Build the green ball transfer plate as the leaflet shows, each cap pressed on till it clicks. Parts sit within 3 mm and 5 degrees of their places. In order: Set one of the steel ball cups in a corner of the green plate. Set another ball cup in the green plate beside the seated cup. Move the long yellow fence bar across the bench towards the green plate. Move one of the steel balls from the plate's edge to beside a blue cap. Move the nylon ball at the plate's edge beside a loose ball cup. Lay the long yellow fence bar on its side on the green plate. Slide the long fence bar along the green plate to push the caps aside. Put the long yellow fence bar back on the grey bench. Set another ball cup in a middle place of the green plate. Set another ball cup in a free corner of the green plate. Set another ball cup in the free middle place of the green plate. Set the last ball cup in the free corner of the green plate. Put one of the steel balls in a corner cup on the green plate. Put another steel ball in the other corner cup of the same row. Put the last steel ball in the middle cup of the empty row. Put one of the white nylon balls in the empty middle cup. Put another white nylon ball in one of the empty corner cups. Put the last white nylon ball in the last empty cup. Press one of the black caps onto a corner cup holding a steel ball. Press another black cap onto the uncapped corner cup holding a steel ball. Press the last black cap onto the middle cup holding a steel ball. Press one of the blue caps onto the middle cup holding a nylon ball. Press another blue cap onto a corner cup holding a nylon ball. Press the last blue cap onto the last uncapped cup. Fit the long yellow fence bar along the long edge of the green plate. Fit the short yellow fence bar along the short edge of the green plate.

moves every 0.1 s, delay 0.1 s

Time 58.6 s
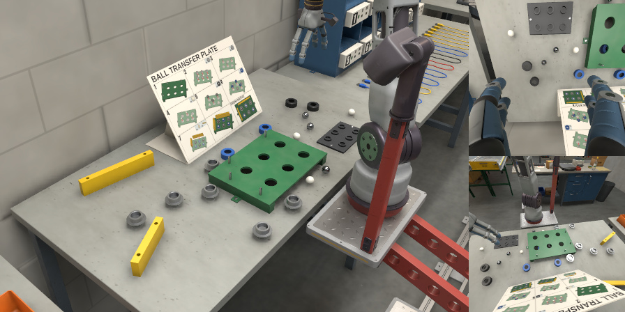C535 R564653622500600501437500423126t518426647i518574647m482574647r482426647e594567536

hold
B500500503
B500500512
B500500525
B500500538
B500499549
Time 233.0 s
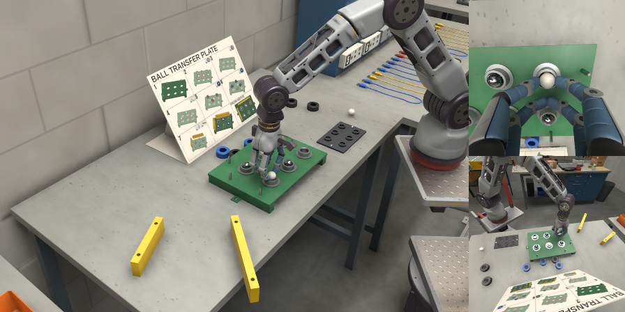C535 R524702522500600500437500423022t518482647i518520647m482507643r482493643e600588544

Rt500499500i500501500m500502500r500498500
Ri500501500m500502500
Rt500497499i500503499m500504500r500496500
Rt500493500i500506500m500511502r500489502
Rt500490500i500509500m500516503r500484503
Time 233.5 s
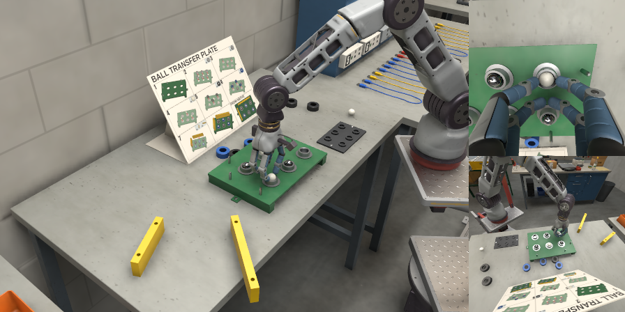C535 R524702522500600500437500423029t518479646i518523646m482511643r482488643e600588544

Rm500516503r500484503
Ri500504500r500489502
Ri500501500m500507501r500494501
R500498501i500499500r500497501
R501490503
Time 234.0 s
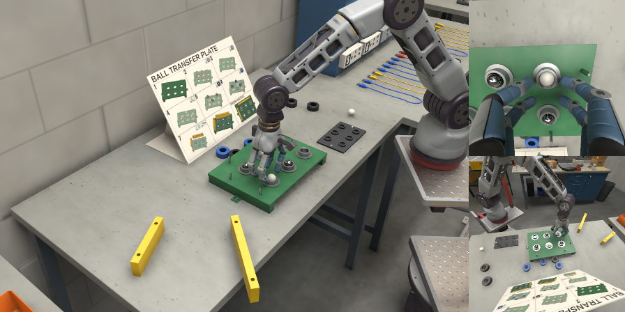C535 R524701522500600500437500423043t518471647i518530647m482528646r482473646e600588544

R505481507
R515480520r500499500
R525486534
R531493543
R534497545
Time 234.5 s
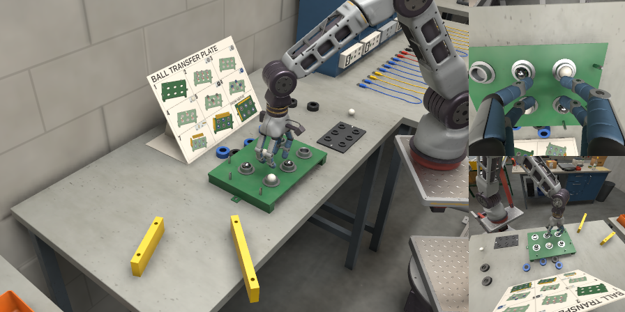C535 R535694536500600499437499423042t518471647i518529647m482529646r482471647e610580551

R534499546
R534500546
R534500546
R534500545
R533500545
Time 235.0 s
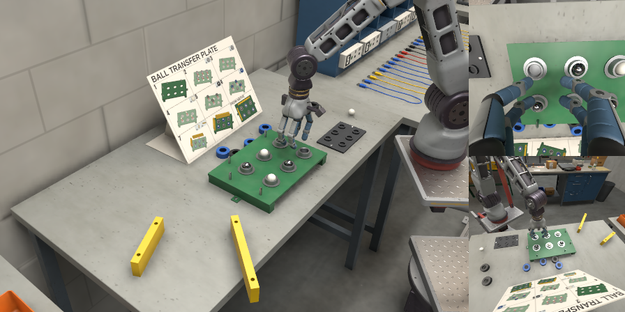C535 R551694557500600499437499423042t518471647i518529647m482529646r482471647e624572561

R534500546
R534499546
R534499546
R533500545
R533500545
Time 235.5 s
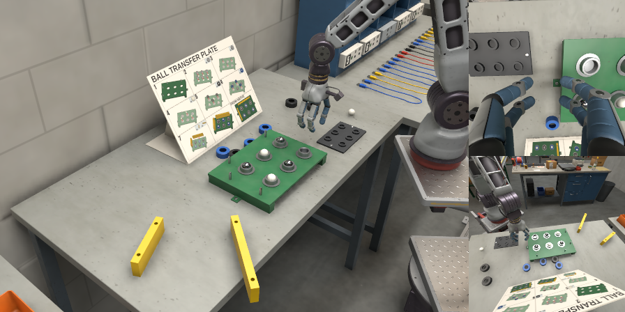C535 R568694581500600499437499423042t518471647i518529647m482529646r482471647e636567569

R533500545
R533500546
R534500546
R534500546
R534501546
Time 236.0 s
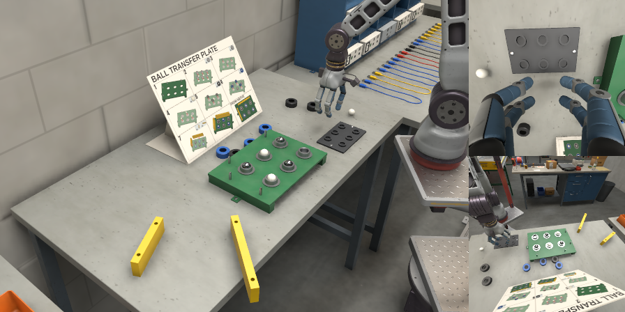C535 R586694604500600499437499423042t518471647i518529647m482529646r482471647e645565574

R533504546
R533506545
R532510545
R531516543
R528522538
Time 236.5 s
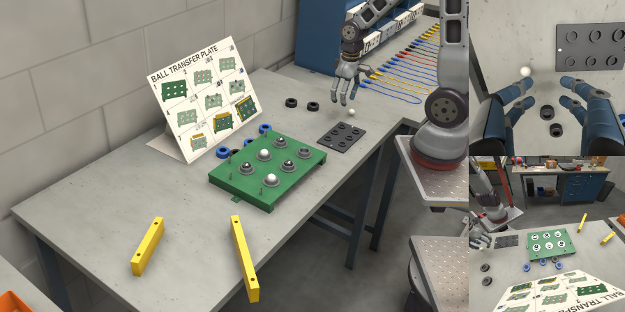C535 R603698627500600499437499423042t518471647i518529647m482529646r482471647e647566582

R519525526
R510524515
R504516506
hold
hold
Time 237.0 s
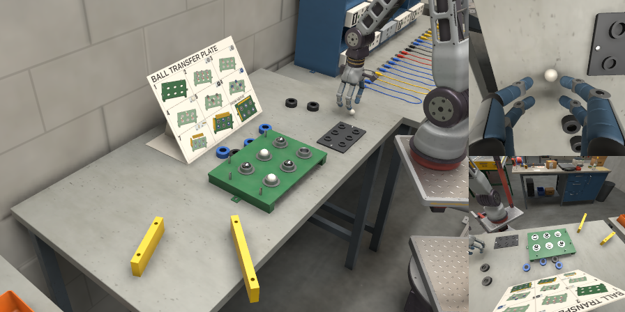C535 R608707635500600500437500423042t518471647i518529647m482529646r482471647e643569591

hold
hold
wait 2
R498503497500501500500t500504500i500496500m500497500r500503500
R496506494t500505500i500495500m500496500r500505500
R497510494t500505500i500495500m500496500
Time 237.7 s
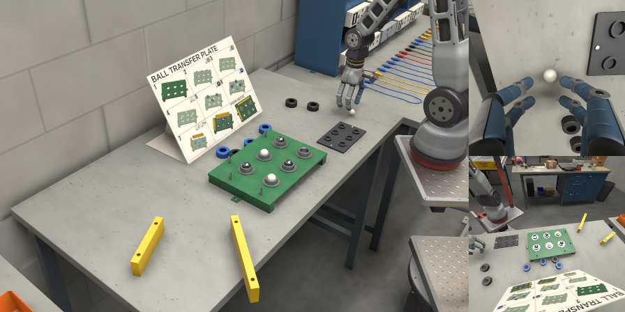C535 R608709633500600500436500423037t518474647i518526647m482527646r482473647e643569591

R498512497t500502499i500497499r500503499
R499513499t500506498i500491498m500491498r500509498
R500510500t500501500i500499500m500501500r500501500
R501505500t500504499i500495499m500495499r500505499
R500502500t500498501i500504501m500503501r500497501
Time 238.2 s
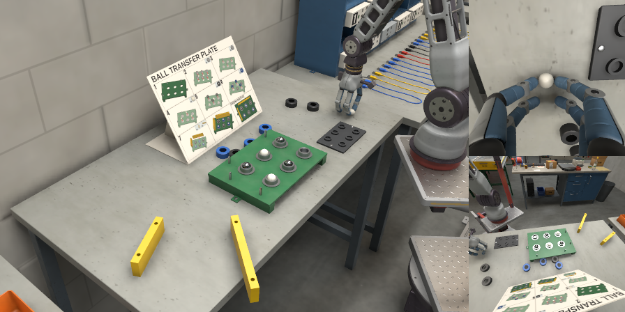C535 R607714633500600500436500423026t518478646i518521646m482522646r482479646e639571595

Rt500498501i500503501
hold
Rt500501501i500499501m500500501r500501501
Rt500505500i500495500m500496500r500504500
Rt500506500
Rt500506500i500494500m500495500r500505500
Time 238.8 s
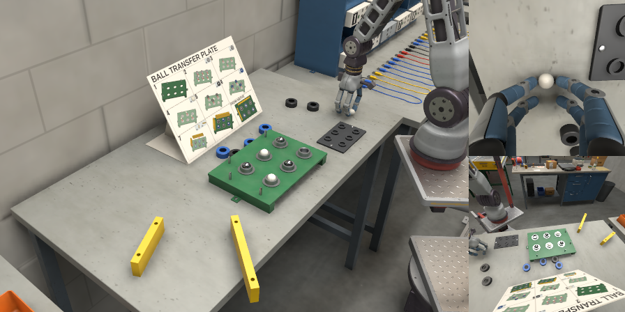C535 R607714633500600500436500423025t518480647i518521647m482522647r482479647e639571595

Rt500501500i500499500m500495500r500504500
Rt500502499i500497499m500499500r500501500
Rt500506498i500491497m500494498r500506498
Rt500511496i500485494m500489495r500511495
Rt500513495i500482493m500486494r500514494
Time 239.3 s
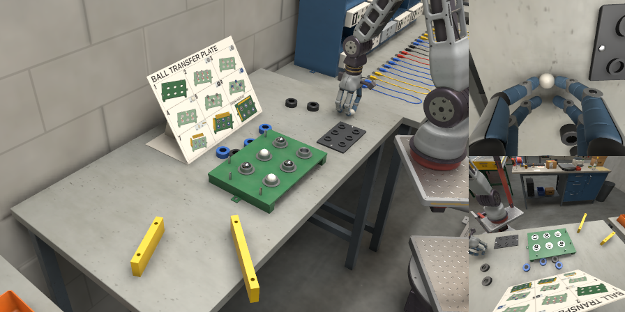C535 R607714633500600500436500423021t518482647i518519647m482516646r482485646e639571595

hold
Rt500513495i500482493m500494498r500506498
hold
R500498500
R499489499
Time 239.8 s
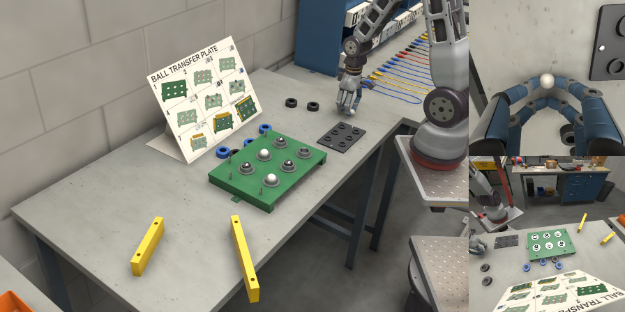C535 R607714633500600500436500423020t518483647i518519646m482507642r482494642e639571595

R497478496
R490470485
R481468474
R474473464
R470481458
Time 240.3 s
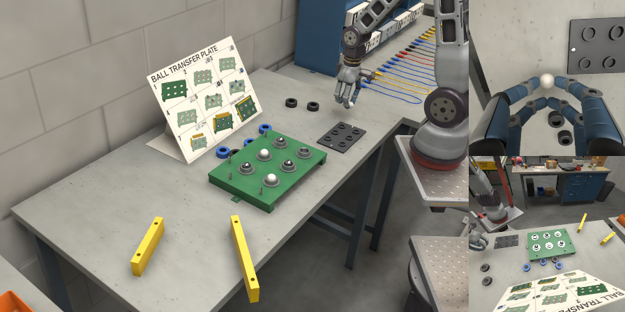C535 R600700623500600501436501423020t518483647i518519646m482507642r482494642e646566582

R468489455
R468493454
R468496454
R468498454
R467500454
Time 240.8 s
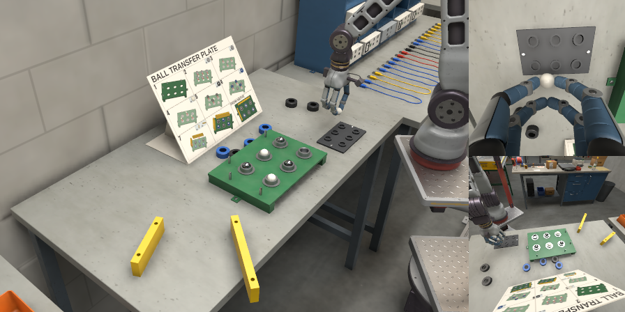C535 R584696600500600501436501423020t518483647i518519646m482507642r482494642e643566573

R467501454
R467501454
R467501454
R467503454
R468504454
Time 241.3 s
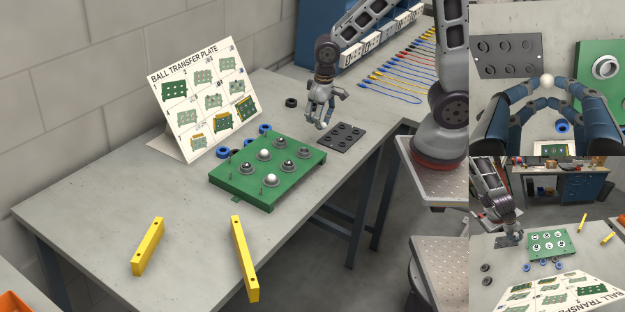C535 R567696576500600501436501423020t518483647i518519646m482507642r482494642e633568567

R468505455
R470506458
R476510467
R483512477
R491508488
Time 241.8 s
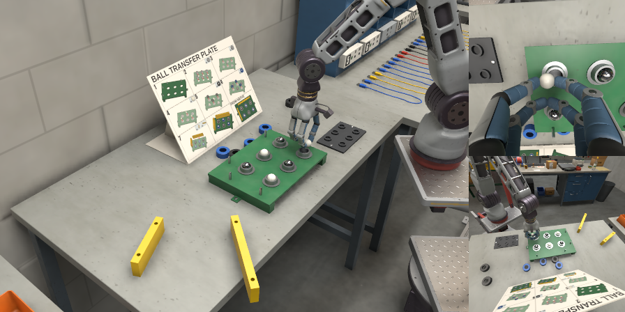C535 R553700558500600500436501423020t518483647i518519646m482507642r482494642e621573561

R497503495
hold
hold
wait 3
Rt500507498i500490497m500498499r500502499
Rt500501500i500499500m500499500r500501500
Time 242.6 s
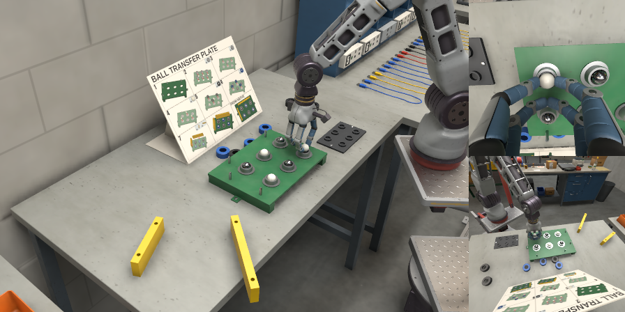C535 R553701556500600500436500423020t518483647i518519647m482507642r482494642e620573560

Rt500499500i500501500m500501500r500499500
hold
Rt500499500i500501500m500501500r500499500
Rm500502500r500498500
Rt500495500i500505500m500506501r500494501
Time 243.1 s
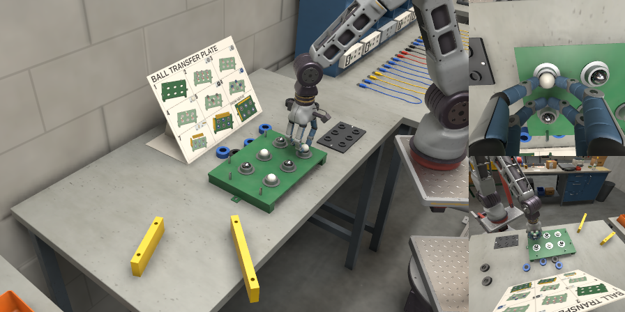C535 R553701556500600500436500423024t518481647i518521647m482508643r482492643e620573560

Rt500492499i500508499m500514502r500486502
Rt500489499i500510499m500518503r500481503
Rt500489500i500511500m500519503r500480503
Rm500514502r500485502
Ri500504500m500509501
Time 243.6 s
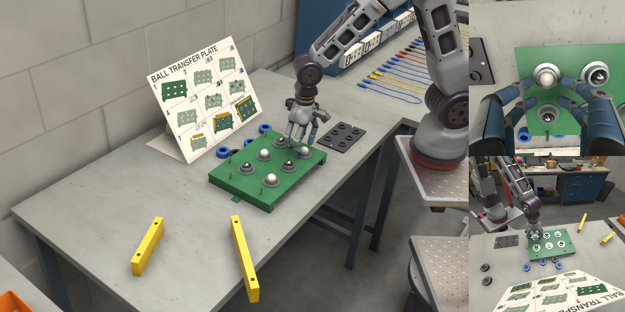C535 R553701556500600500436500423050t518467647i518533647m482529646r482470646e620573560

Ri500501500
hold
R501496504
R502488509r500499500
R506485522
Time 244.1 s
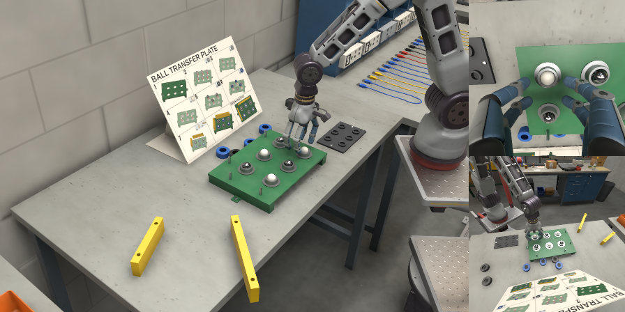C535 R553699558500600500436500423052t518466647i518534647m482533646r482467646e622573561

R511489538
R514496552
R516498556
R516500557
R516499557501499500500
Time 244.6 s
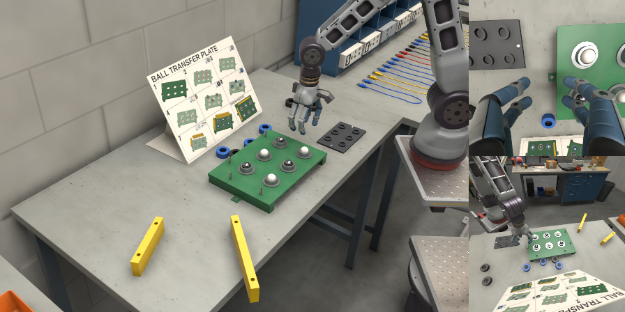C535 R560696582500600499436499423052t518466647i518534647m482533646r482466646e628570570

R515500557
R516500557
R516501557
R516502556
R515504556
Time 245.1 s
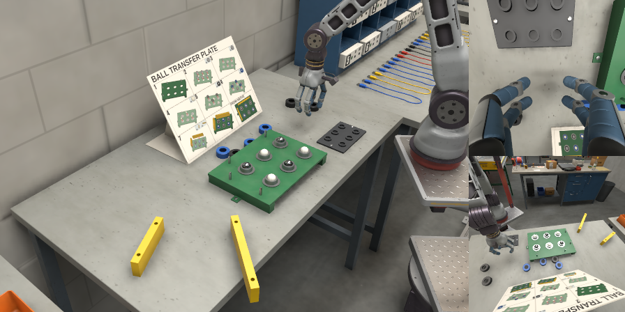C535 R568696612500600500437500423052t518466647i518534647m482533646r482466646e631570581

R515507556
R515511555
R515517552
R512522542
R508525527
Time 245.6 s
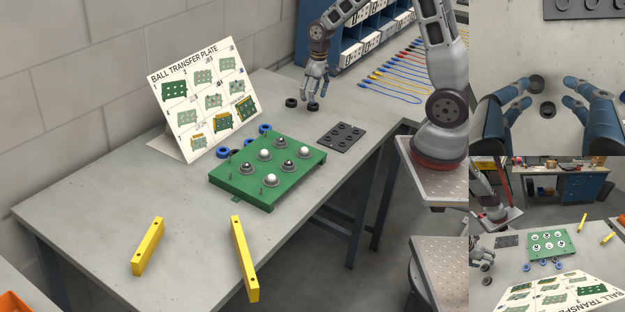C535 R576703638500600500437500423052t518466647i518534647m482533646r482466646e628575595

R503520514
R501511505
R500502501500500500500
hold
hold
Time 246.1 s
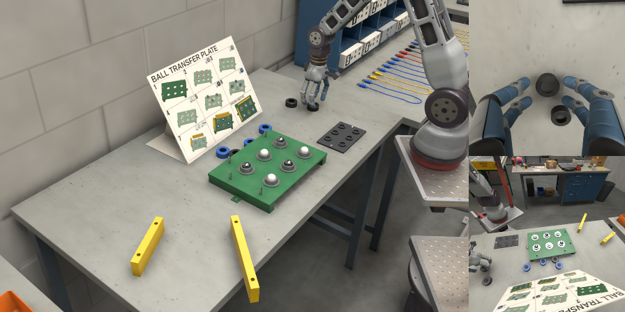C535 R577709642500600500437500423052t518466647i518534647m482533646r482466646e625578599

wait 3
R500505499t500504500i500497500m500497500r500503500
R500510498t500506500i500495500m500495500r500505500
R500513498
R500513499i500495500m500496500r500505500
R500509500t500507498i500490498m500491498r500509498
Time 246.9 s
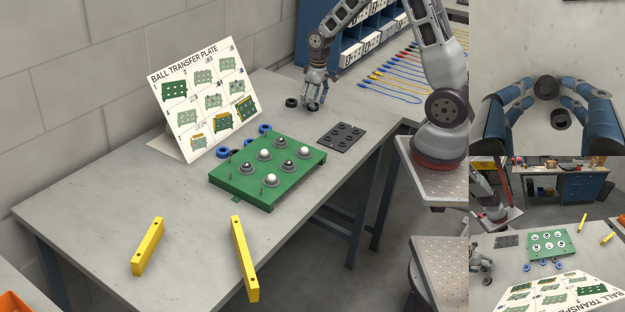C535 R577712641500600500437500423043t518471647i518530647m482529646r482470646e623579601

Rt500501500i500499500m500499500r500501500
Ri500500501r500500501
Ri500503501m500503501r500497501
Rt500502500i500499500m500499500r500501500
Rt500505500i500494500m500496501r500505500
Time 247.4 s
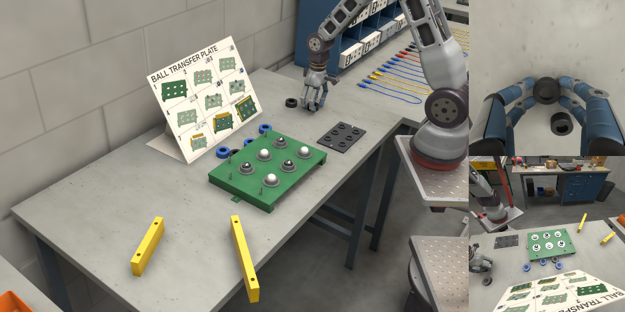C535 R577714641500600500437500423038t518473647i518527647m482527646r482473647e623580601

Rt500506500m500496500
Rt500505500i500495500m500496500r500505500
Rt500505500i500494500m500495500r500505500
Rt500502499i500497499m500498499r500502499
Rt500510496i500484494m500485495r500514495
Rt500520491i500471487m500472488r500527488
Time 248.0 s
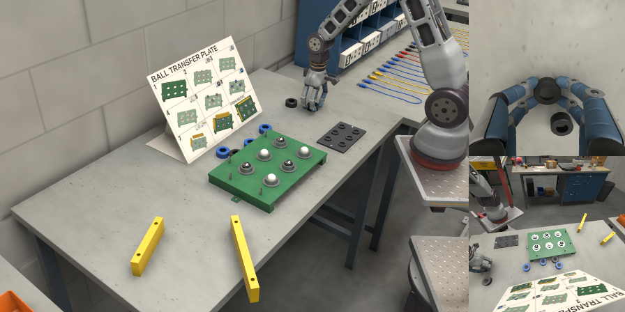C535 R577714641500600500437500423028t518479647i518523647m482524647r482477647e623580601

Rt500526488i500464482m500465483r500535483
Rt500524489i500466483
R500498500
R500488499
R498476496
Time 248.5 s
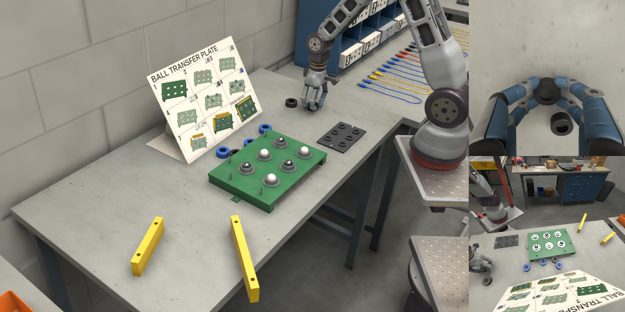C535 R577713641500600500437500423022t519482646i518520646m482521646r482479646e623579600

R493465486
R486461475
R481465463
R477475456
R475484451
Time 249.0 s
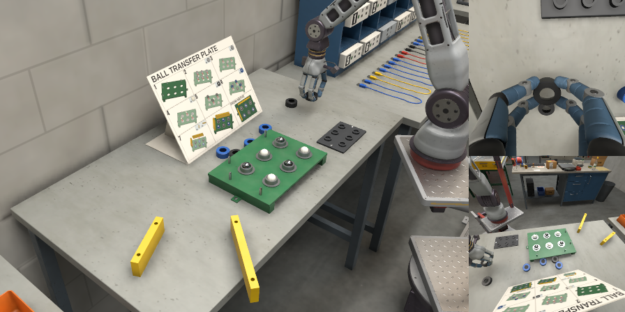C535 R571697630500600500437500423022t519482646i518520646m482521646r482479646e629572587

R474489450
R473493449
R473496448
R473499448
R474500448
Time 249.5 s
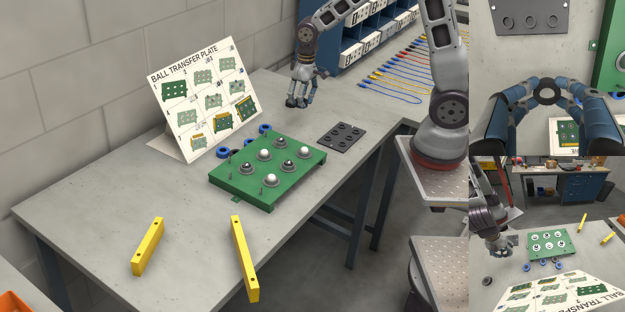C535 R557692603500600500437500423022t519482646i518520646m482521646r482479646e626572577

R473500448
R474501448
R474504450
R476506453
R480511462
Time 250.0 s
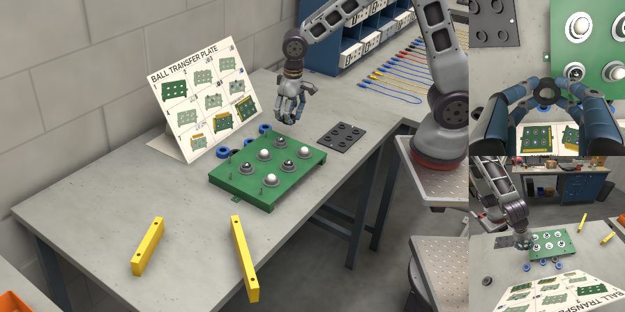C535 R543693577500600500437500423022t519482646i518520646m482521646r482479646e617575568

R487513474
R494511488
R498504496
hold
hold
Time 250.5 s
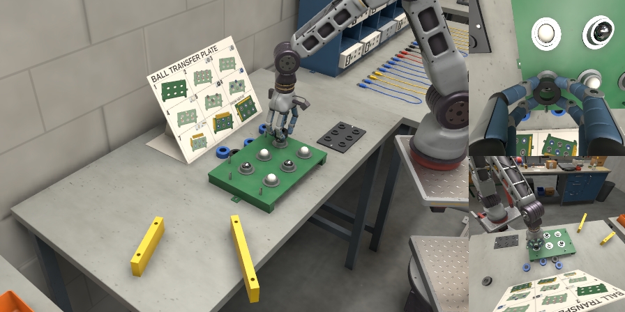C535 R539697568500600500437500423022t519482646i518520646m482521646r482479646e613577565

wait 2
Rt498522490i501467483m501467484r501534483
Ri501467483m501467484r501534483
Ri501467483m501467484r501534483
Ri501467484m501467484r501534484
R500501500i501467484m501467484r501534484
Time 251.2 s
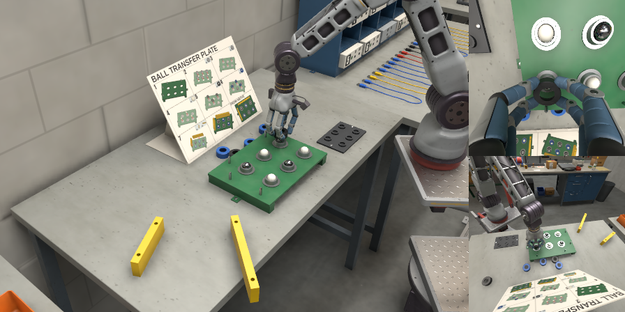C535 R539697568500600500437500423022t519481646i518520646m482521646r482479646e613577565

R500504499i501467484m501467484r501534484
R500508499i501467484m501467484r501534484
R500512499i501467484m501467484r501534484
R500513500i501467484m501467484r501534484
R500513500i501467484m501467484r501534484
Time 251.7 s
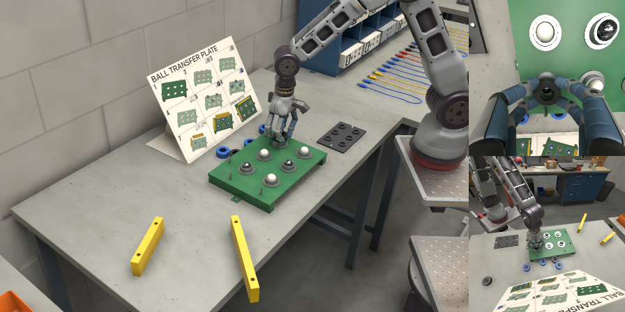C535 R539701568500600500437500423022t519481646i518520646m482521646r482479646e611578565

R500510500i501467484m501467484r501534484
R500506500i501467484m501467484r501534483
Ri501467484m501467484r501534483
Ri502467484m502467484r501534484
Ri502467484m502467484r502534484
R500501500t499527487i501462479m501461479r501539479
R500505500t499533481i501454470m501453470r501547469
R500509500t499534480i501452468m501452468r501548467
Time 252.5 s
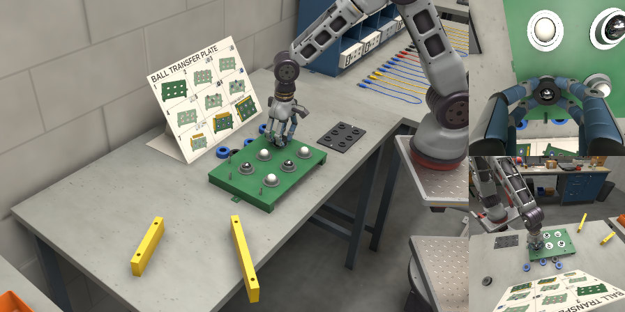C535 R539704568500600500437500423022t519482646i518520646m482521646r482480645e609579565

R500513500i501452468m501452468r501548467
R500517500i501452467m501452468r501547468
R500517500t499534480r500547469
R500517500501500499500m500453469
R500513500
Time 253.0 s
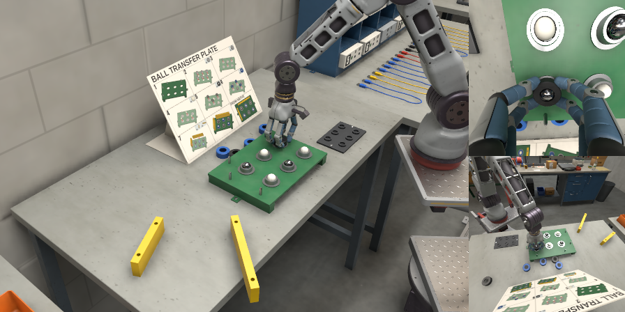C535 R539705568499600499437499422021t520483645i518520645m482520645r482480645e609580565

R500509500
R500506500
R500503500
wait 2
Rt498526486i500461478m500462479r500538479
R500503500t499509496i500485495m500486495r500515495
Rt500499500i500500501m500500501r500500501
R500503500
Ri500501500m500501500r500501500
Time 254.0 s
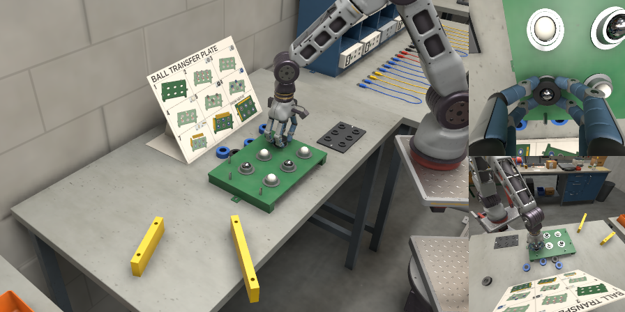C535 R538705568500600500437500422025t520480645i518522646m482522646r482478646e609580565

Rt500500499r500501499
Rt500498500i500502499m500502499r500499499
Rt499492501i500507500m500507500r500494500
Rt498486501i500512500m500512500r500488500
Rt498487501i500512500m500512501r500487500
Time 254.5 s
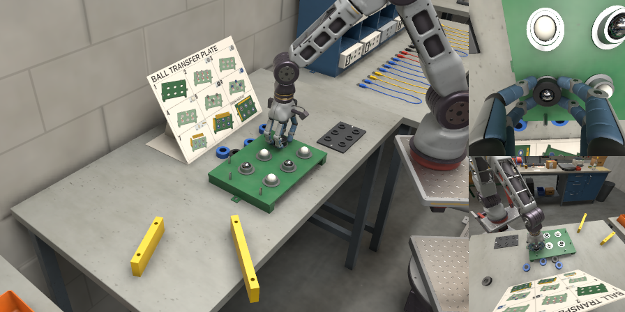C535 R539706568500600500437500422039t520473646i518528646m482528645r482473646e608580565

Rt499493501i500507501m500506501r500493501
Ri500502501
hold
R500499500i500499500
R500497500
R500488500
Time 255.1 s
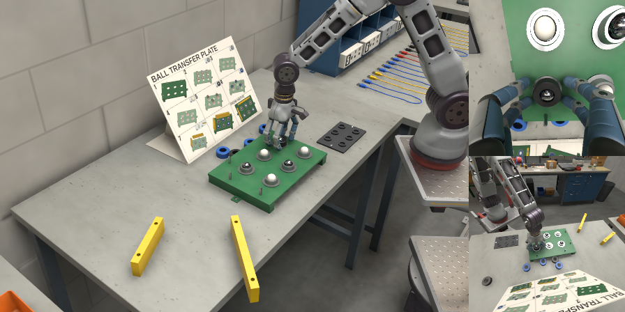C535 R539705568500600500437500423052t519466647i518534647m482534646r482466647e609580565

R500478501
R502468508
R504466518
R507476534
R510490547
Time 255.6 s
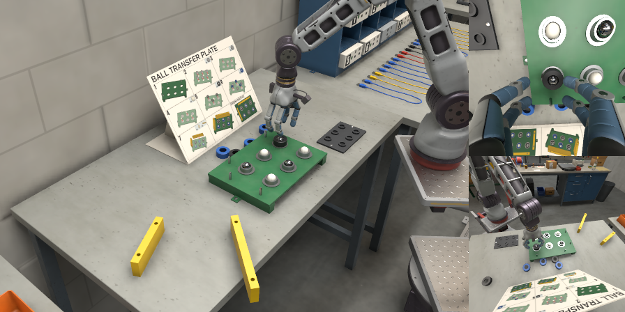C535 R540691575500600500437500423052t519466647i518534647m482534646r482466647e617575568

R512499555
R512500556
R512500556
R512500556
R512501555
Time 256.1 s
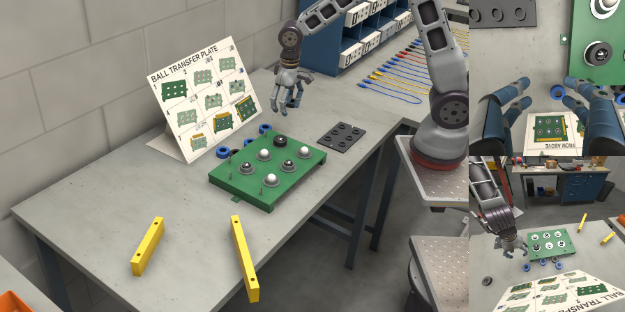C535 R547691603500600500437500422052t519466647i518534647m482534646r482466647e620575579

R512502555
R512504555
R512506556
R512510555500500500500
R512515552
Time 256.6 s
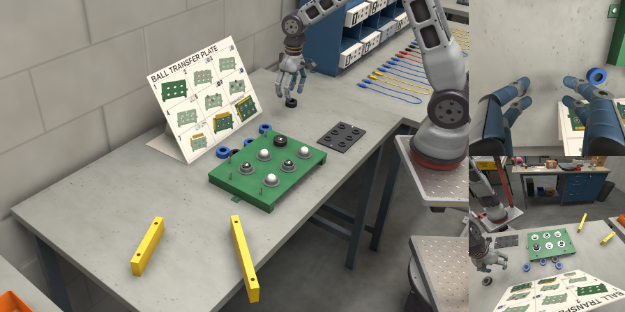C535 R553694632500600500437500422052t519466647i518534647m482534646r482466647e619578592

R510523546
R508529539
R506531526
R504527513
R501516504
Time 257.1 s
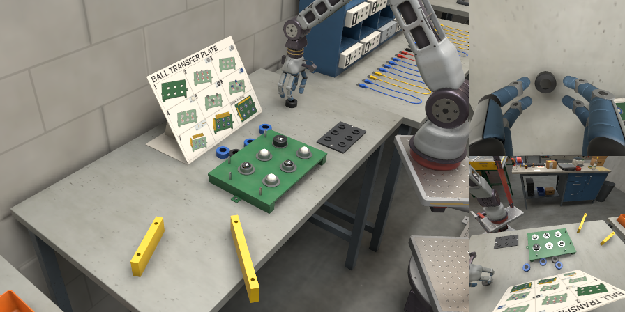C535 R557707649500600499437500422052t519466647i518534647m482534646r482466647e614585604

R500506501
hold
hold
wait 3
R500505499t500504500i500496500m500497500r500504500
R500510498t500505500i500495500m500495500r500505500
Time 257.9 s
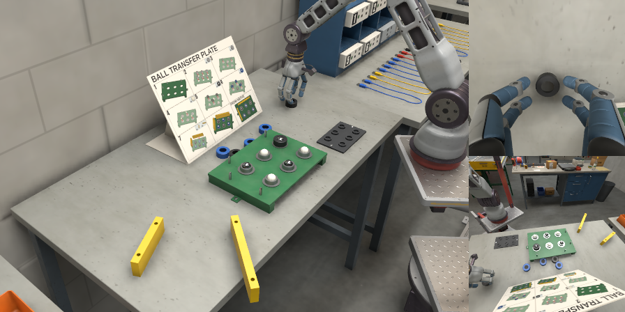C535 R557709649500600500437500422051t519467647i518534647m482534646r482466647e614586604

R499513498t500505500i500495500r500505500
R500512499t500504500i500496500m500495500r500504500
R500508500t500507498i500490498m500491498r500510498
Rt500501500i500499500m500499500r500501500
Ri500500501m500500501r500501500
